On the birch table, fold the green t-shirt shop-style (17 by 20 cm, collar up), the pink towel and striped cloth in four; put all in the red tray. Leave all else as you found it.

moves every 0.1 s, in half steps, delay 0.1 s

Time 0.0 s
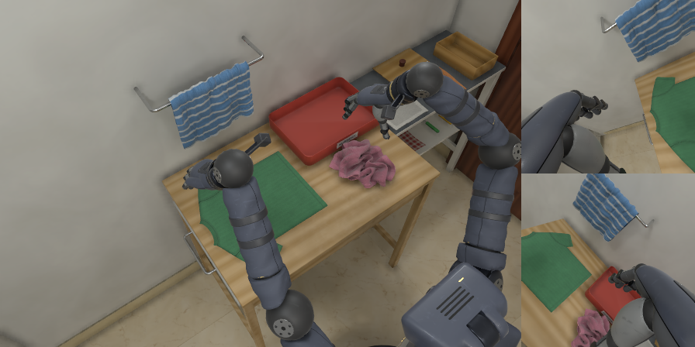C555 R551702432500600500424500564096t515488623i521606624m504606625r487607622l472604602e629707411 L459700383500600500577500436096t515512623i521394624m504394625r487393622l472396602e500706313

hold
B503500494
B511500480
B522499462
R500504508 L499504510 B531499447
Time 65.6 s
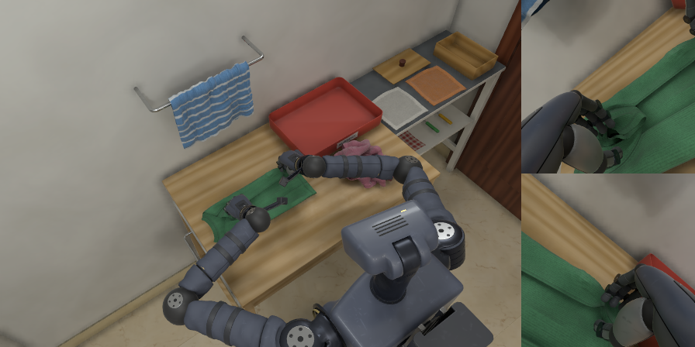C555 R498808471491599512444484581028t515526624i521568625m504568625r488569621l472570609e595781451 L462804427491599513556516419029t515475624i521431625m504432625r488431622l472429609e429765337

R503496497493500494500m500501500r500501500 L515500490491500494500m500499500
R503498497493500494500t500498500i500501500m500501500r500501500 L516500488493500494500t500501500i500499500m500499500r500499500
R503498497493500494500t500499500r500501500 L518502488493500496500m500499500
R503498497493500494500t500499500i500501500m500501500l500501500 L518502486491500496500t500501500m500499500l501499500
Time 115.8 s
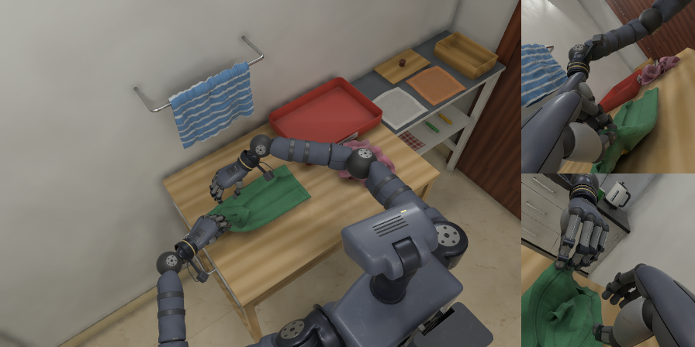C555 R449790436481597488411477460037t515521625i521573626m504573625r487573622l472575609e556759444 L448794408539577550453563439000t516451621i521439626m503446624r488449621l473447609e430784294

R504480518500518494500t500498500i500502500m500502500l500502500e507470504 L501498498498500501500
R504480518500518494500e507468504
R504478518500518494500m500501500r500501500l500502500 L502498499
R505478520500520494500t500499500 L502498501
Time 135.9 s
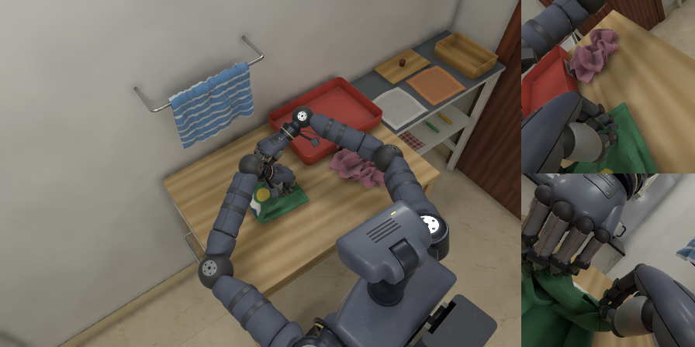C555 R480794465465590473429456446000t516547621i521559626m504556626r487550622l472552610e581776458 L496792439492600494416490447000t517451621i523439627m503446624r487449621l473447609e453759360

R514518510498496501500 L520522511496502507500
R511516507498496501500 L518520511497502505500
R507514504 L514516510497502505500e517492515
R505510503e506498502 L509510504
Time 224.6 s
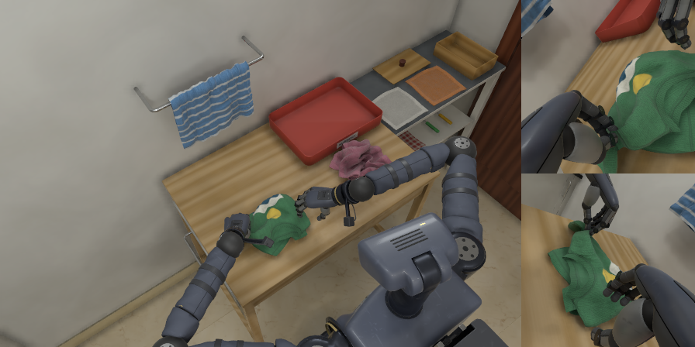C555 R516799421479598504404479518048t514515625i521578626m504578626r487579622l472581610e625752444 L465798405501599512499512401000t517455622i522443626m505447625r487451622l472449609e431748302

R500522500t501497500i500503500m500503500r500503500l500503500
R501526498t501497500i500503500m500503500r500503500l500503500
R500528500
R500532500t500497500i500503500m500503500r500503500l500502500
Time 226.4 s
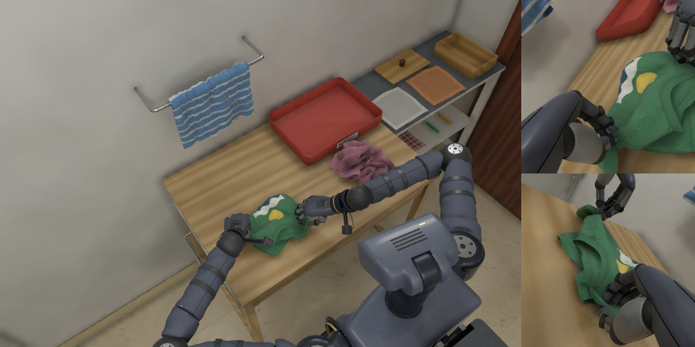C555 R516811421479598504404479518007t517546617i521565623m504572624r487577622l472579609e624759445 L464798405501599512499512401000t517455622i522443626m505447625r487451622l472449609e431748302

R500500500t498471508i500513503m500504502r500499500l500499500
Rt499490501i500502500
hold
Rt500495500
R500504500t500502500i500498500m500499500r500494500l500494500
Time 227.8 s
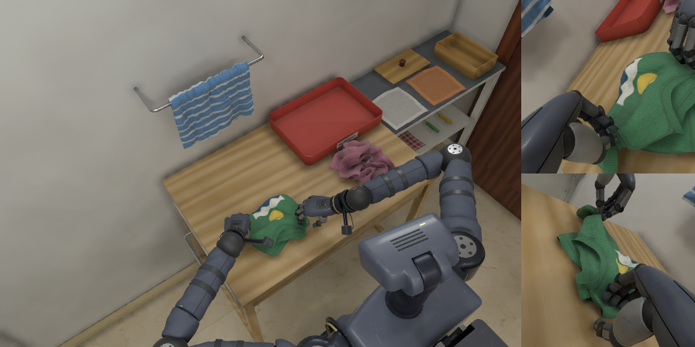C555 R516811421479598504404479518026t515527624i521568625m504568625r487568622l473571609e624759445 L465798405501599512499512401000t517455622i522443626m505447625r487451622l472449609e431748302

R500504500t502522493i500489497m500495498
R500502500t502520493i500489497m500494498r500498500l500497500
Rt499488503i500504501m500500501r500502500l500503500
Rt498485505m500499501r501500500l500500499
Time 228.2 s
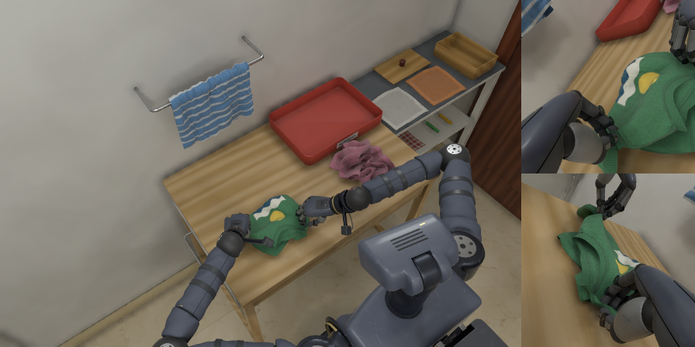C555 R516812421479598504404479518003t517544619i521560624m504564624r487564622l473565609e624759445 L465798405501599512499512401000t517455622i522443626m505447625r487451622l472449609e431748302

R500500500t499496502i500500501r500497500l500497500
Rt501516495i500491498m500496499
Rt503523491i499487496m500495498r500496500l500496500
Rt500495503i500499501m500497501r500499500l500499500
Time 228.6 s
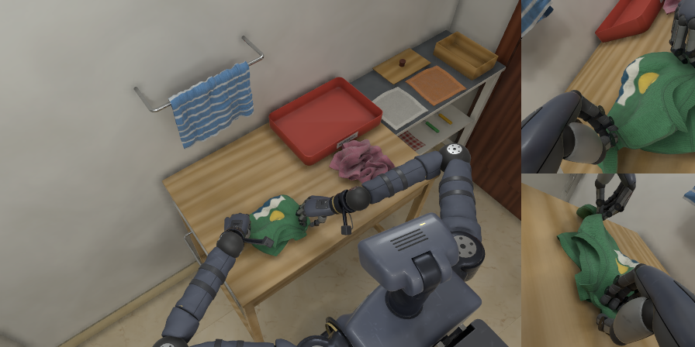C555 R516812421479598504404479518004t516542621i521559624m504562624r487562622l472563609e624759445 L465798405501599512499512401000t517455622i522443626m505447625r487451622l472449609e431748302

R498502499t500501500i500497499m500498500r500497500l500497500
Rt502516493i500489496m501494498r500497500l500497500e498496501
Rt503525488i499485495m501492497r500495500l500496500
Rt502515494i499491497m500495498l500497500
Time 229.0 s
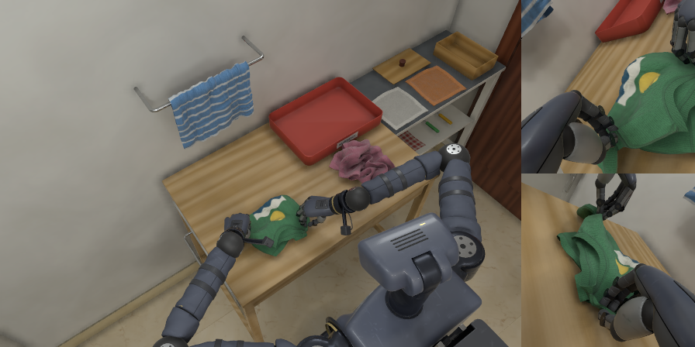C555 R515812421479598504404479518000t516543621i521558624m504559624r487558622l472560609e623759445 L465798405501599512499512401000t517455622i522443626m505447625r487451622l472449609e431749302

Rt501510496i499493498m500497499
Rt503519491i500487495m500494498l500498500
Rr500499500
R498502501t504530483i499481492m500491496
Rt505532481i498479491m500490496
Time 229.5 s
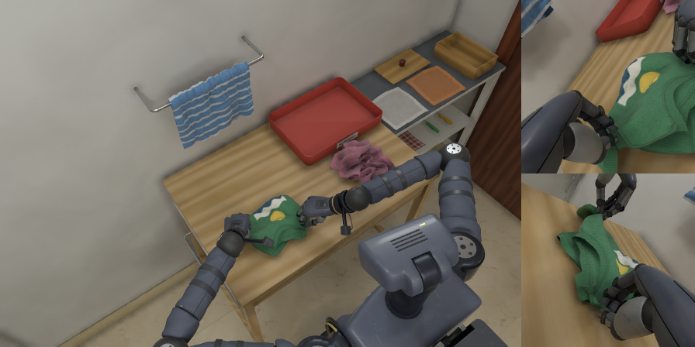C555 R515812421479598504404479518000t516543622i521558625m504558624r487556622l472557609e623759445 L465798405501599512499512401000t517455622i522443626m505447625r487451622l472449609e431749302

Rt505533479i499478490r500498500
R500502500t505533479m501489495l500499500
hold
Rt507533480i502477490
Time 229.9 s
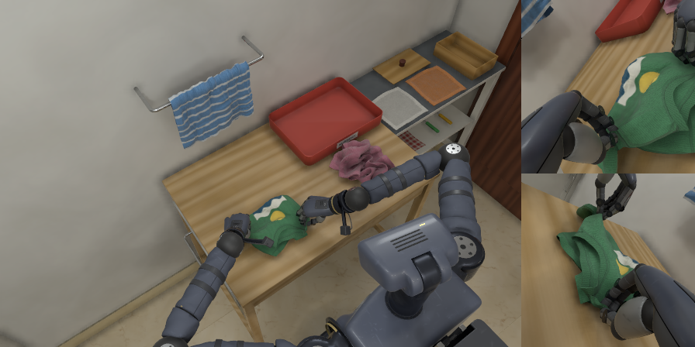C555 R515812421479598504404479518000t513544621i516559625m504558624r487554622l472556609e623759445 L465798405501599512499512401000t517455622i522443626m505447625r487451622l472449609e431749302

Ri503477490
Rm501488495l500499500
Ri502476489r500499499
hold
Rt505534479i498476489
Rr500499500
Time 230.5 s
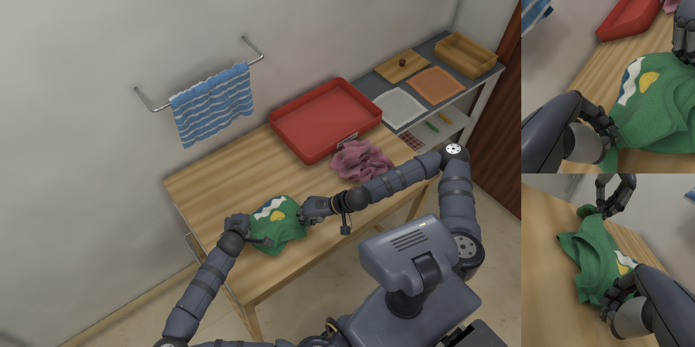C555 R515812421479598504404479518000t515544622i520559625m504558625r487553621l472555609e623759445 L465798405501599512499512401000t517455622i522443626m505447625r487451622l472449609e431749302

hold
R500500500
R500492500500502500500 L501494496499500502500
R502482499501502498500 L504488493
R502472499501502498500 L506482491501500502500
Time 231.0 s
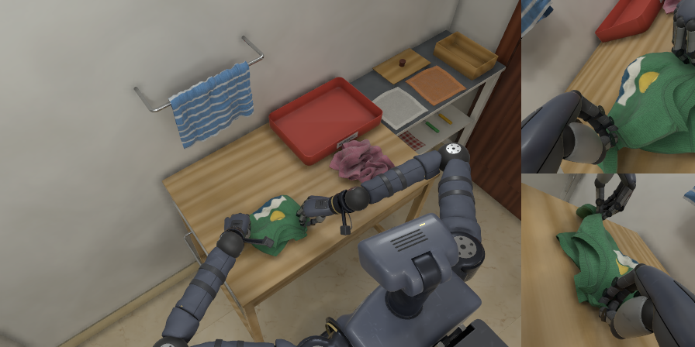C555 R515811421479598504404479519000t516545622i523559625m504559625r487553622l472555609e623758445 L465798405500599512498512401000t517455622i522443626m505447625r487451622l472449609e431748301

R502466501502502499500 L507480489
R502460501503504497500m500487494 L507476489501500502500
R502454501503504497500 L507472487
R502446499503504497500e494458498 L508468484499500504500
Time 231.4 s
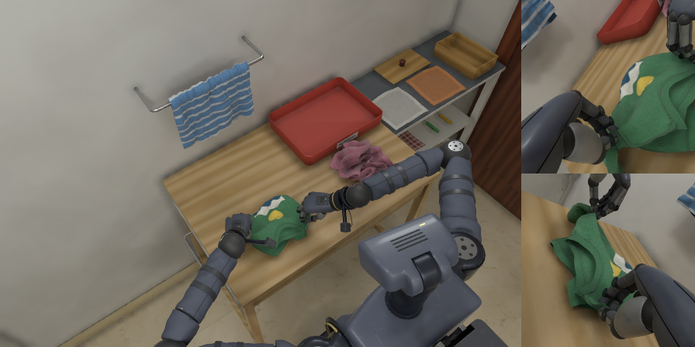C555 R516803421481598506404481521000t516545622i523559625m503559625r487553622l472555609e622753445 L466793403499599513498513401000t517455622i522443626m505447625r487451622l472449609e431747299

R504440499503506497500l500499500 L511466482501500504500e503482488
R504436499503506495500 L513462481501500504500e503478488
R504434501503506495500 L511460480501498504500e503478488
R504438501503506495500 L511464480499500504500
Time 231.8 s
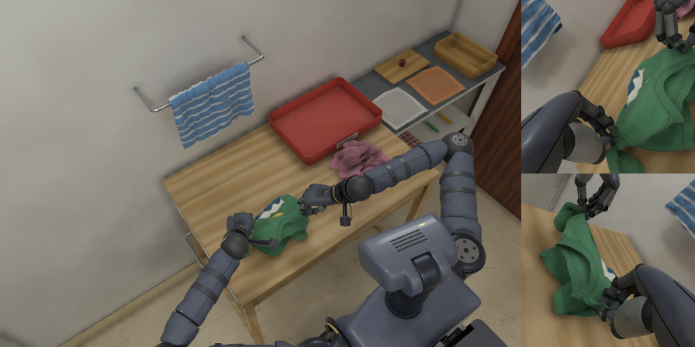C555 R517789421485598509405483524000t516545622i523559625m503559625r487553622l472554609e621743444 L468785398495599513498513401000t517455622i522443626m505447625r487451622l472449609e431743297

R504440501503506497500 L511464482501500504500
R504446501503504497500 L510466484501500504500
R504450501503504497500 L508470484
R502458499503504497500 L507476487499500502500
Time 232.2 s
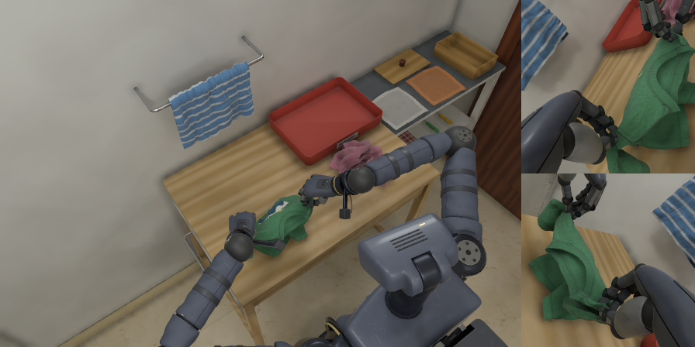C555 R518777422488599512405485528000t515545622i523559625m503559625r487553622l472554609e620736443 L470777395493599514498514401000t517455622i522443626m505447625r487451622l472449609e432740295

R502464501503504497500 L507480489499500502500
R502470501 L504482491499500502500
R502476501502502499500 L504486493501500502500
R502486501 L503492497
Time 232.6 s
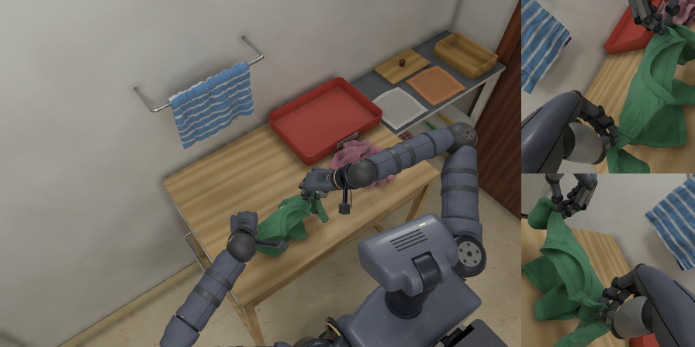C555 R518771422490599514405486529000t515545622i523559625m503559625r487553622l472554609e619733443 L471774393491599514498514401000t517455622i522443626m505447625r487451622l472449609e432739294

hold
hold
hold
hold
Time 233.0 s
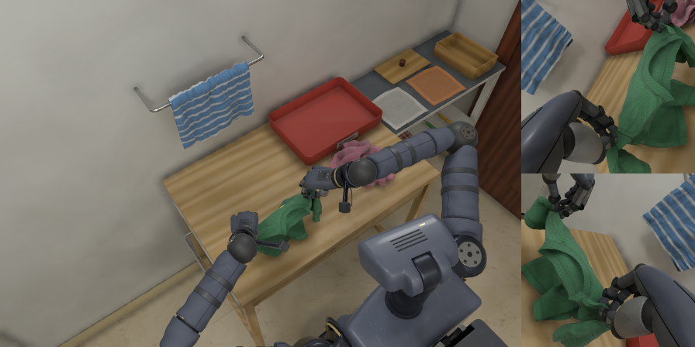C555 R518770422490598514405486529000t515545622i523559625m503559625r487553622l472554609e619732442 L472773393491599514498514401000t517455622i522443626m505447625r487451622l472449609e432739294

hold
hold
R501490498 L501490496
R503480497501502502500 L502480494501500502500
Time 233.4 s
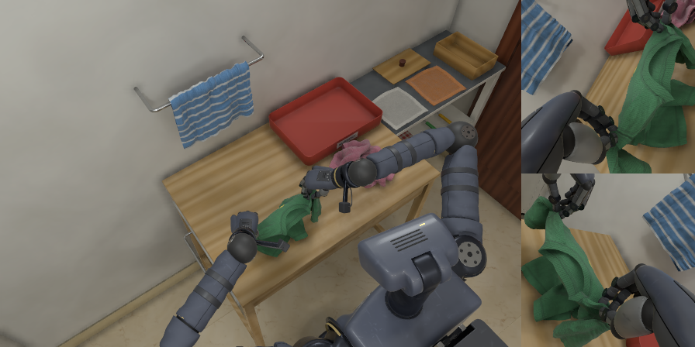C555 R518769422490598514405486529000t515545622i523559625m503559625r487553622l472554609e619732442 L472773392491599514498514401000t517455622i522443626m505447625r487451622l472449609e432739293

R504472493 L502474492
R506470493503500503500 L503472490503500503500
R504466493504500501500 L503466490
R504462493504502501500 L501462490503500503500
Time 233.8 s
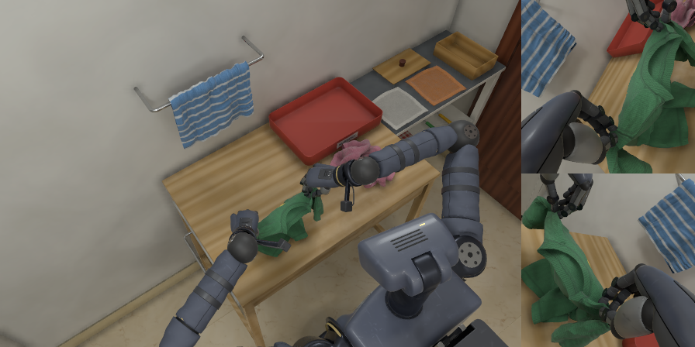C555 R519764421488598516406484530000t515545622i523558625m503559625r487553622l472554609e620729441 L472768391489598516497516401000t517455622i522443626m505447625r487451622l472449609e433737292

R506454491503502503500 L501456488503500503500
R507448489505502505500e507472487 L504450485505500503500e508482486
R509444488505502505500 L505444483505500503500e508480486
R509440488505502503500 L505440483505500503500e507480487
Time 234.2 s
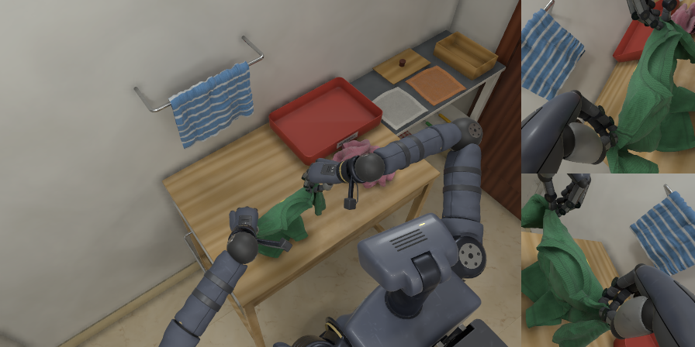C555 R520754419486597519407480530000t515545622i523558625m503559625r487553622l472554609e621724439 L472758388487597519497519402000t517455622i522443626m505447625r487451622l472449609e434734289

R507436487505502503500 L503438482505500503500
R507436487507502504500i497476489 L503438482507500504500
R509436488507502504500 L503438482507500504500
R510438486505502503500 L503440482505500505500
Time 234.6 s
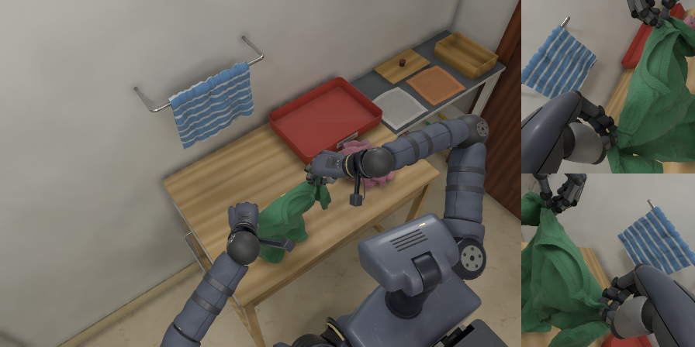C555 R522739416483595525408476531000t514545622i521559625m503559625r487553622l472554609e621718436 L473743384484596525496525403000t517455622i522443626m505447625r487451622l472449609e435731287

R507442487505502505500 L504444485505500505500
R507446489505502503500 L504448486505500503500
R506452491505500503500 L502454486503500503500
R506458493503500503500e505480487 L501458488503500503500
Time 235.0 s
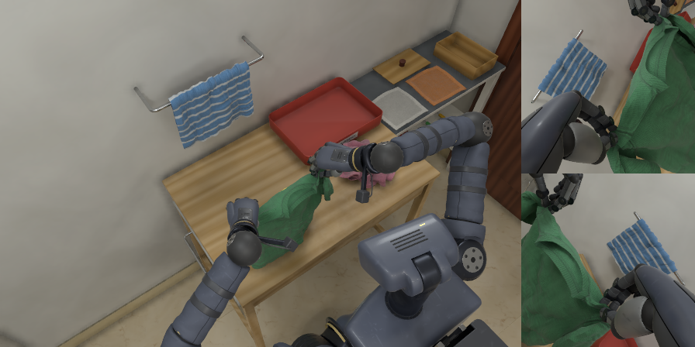C555 R523728414481594528409473531000t514545622i520559625m503559625r487553622l472554609e620713434 L474733382482594528496528404000t517455622i522443626m505447625r487451622l472449609e437728287

R506464493503502503500 L503466490503500503500t504466478
R505470495 L502470492
R503474495504502501500 L500474492504500501500
R503478497 L500478494
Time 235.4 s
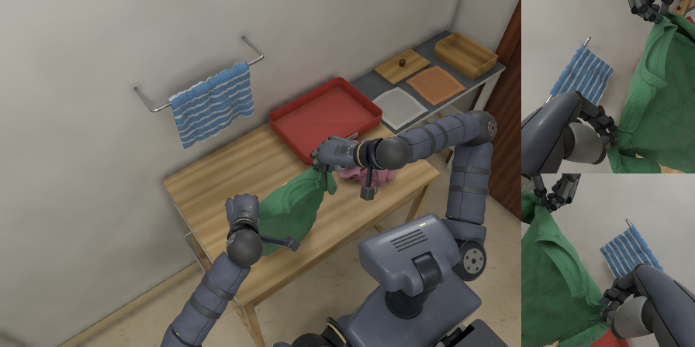C555 R524721412479593530410470531000t514545622i520559625m503559625r487553622l472554609e621709431 L474726380480593530495529405000t517455622i522443626m505447625r487451622l472449609e437726287

R503486497501500502500 L499486496e506490493
L501494498499500502500e503492495
L500500500
hold
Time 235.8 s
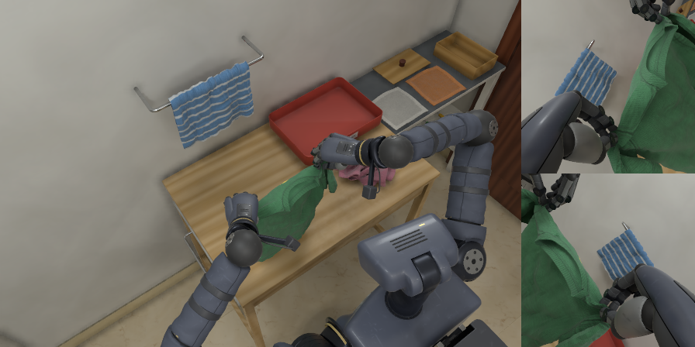C555 R524718412478593531410469530000t514545622i520559625m503559625r487553622l472554609e621709431 L474723379480593531495530405000t517455622i522443626m505447625r487451622l472449609e438724286

hold
hold
hold
hold
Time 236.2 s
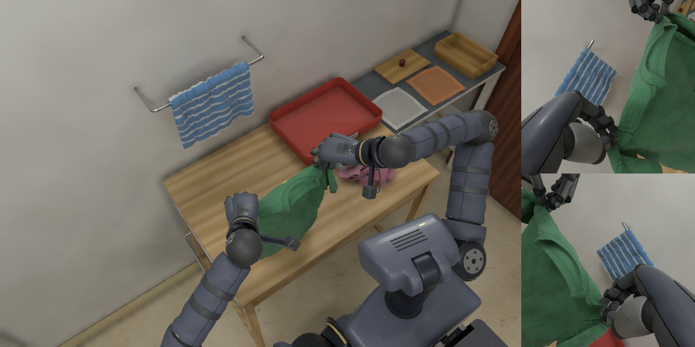C555 R524718412478593531410469530000t514545622i520559625m503559625r487553622l472554609e621709431 L474723379480593531495530405000t517455622i522443626m505447625r487451622l472449609e438724286

hold
hold
hold
hold
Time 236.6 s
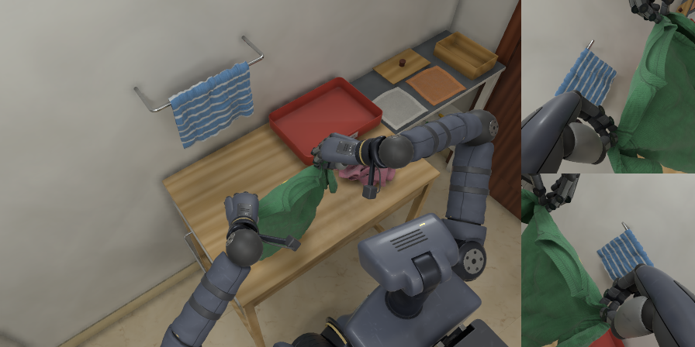C555 R524718412478593531410469530000t514545622i520559625m503559625r487553622l472554609e621709431 L474723379480593531495530405000t517455622i522443626m505447625r487451622l472449609e438724286

hold
hold
hold
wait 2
B499500500
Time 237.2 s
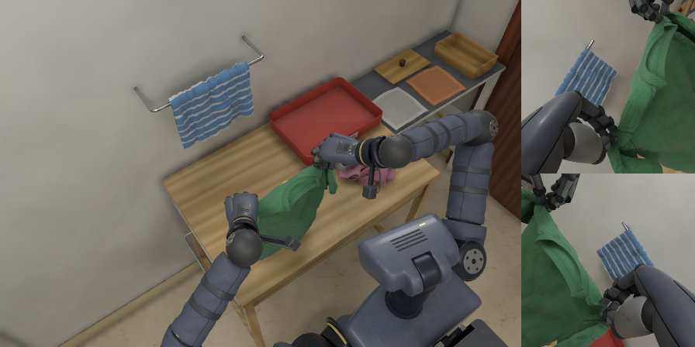C555 R524718412478593531410469530000t514545622i520559625m503559625r487553622l472554609e621709431 L474723379480593531495530405000t517455622i522443626m505447625r487451622l472449609e438724286

B491500500
B476500500
B460500496
B450501492
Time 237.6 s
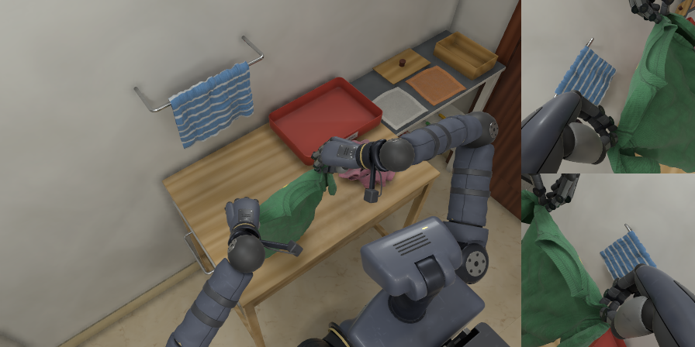C555 R527719405478593530409469529000t514545622i520559625m503559625r487553622l472554609e624709424 L477724371480593530496530405000t517455622i522443626m505447625r487451622l472449609e444724277

B448501492
B454501493
B466501494
B482501495
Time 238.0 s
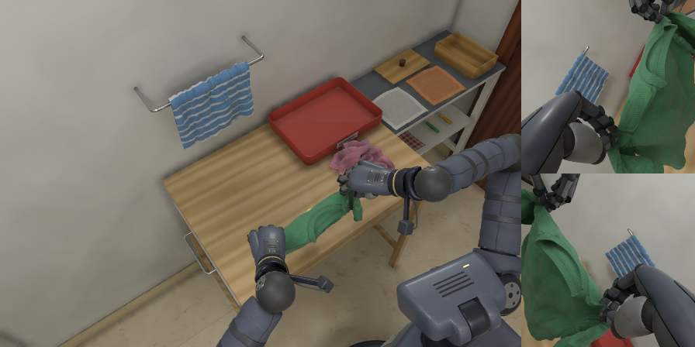C555 R540718387478592531410468530000t514545622i520559625m503559625r487553622l472554609e636709408 L491723354479593531495531405000t517455622i522443626m505447625r487451622l472449609e454724262

hold
hold
hold
hold
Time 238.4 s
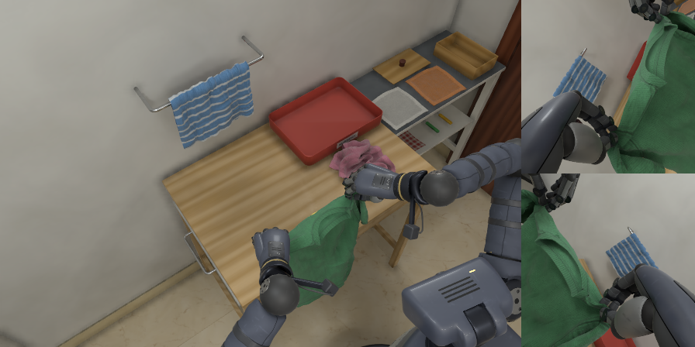C555 R541719389478593531410469531000t514545622i520559625m503559625r487553622l472554609e638709406 L491723356480593531494530405000t517455622i522443626m505447625r487451622l472449609e455724263

hold
hold
hold
hold
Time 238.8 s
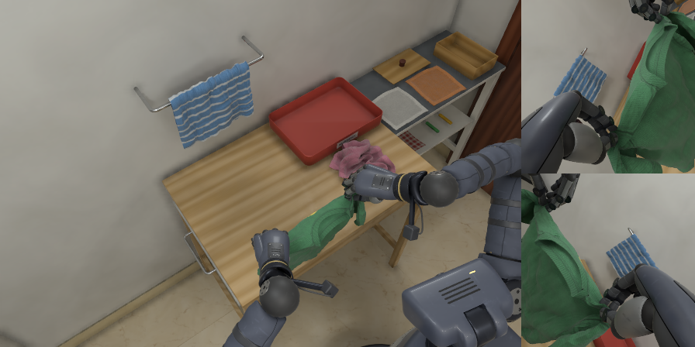C555 R541718388478593531410469531000t514545622i520559625m503559625r487553622l472554609e638709407 L491723355480593531495530405000t517455622i522443626m505447625r487451622l472449609e455724262

hold
hold
R501500498 B500500500
R500500500 L500500500
